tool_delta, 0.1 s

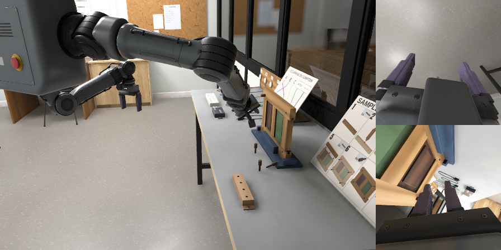R 261 422 1174, 43 54 72, -80 60 3, 28. L -312 466 1445, 0 100 0, 87 0 -50, 94. Base. Camera 578, -1 37 93, 100 4 0

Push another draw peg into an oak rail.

R542511489471513516500 L500500500 B500500500
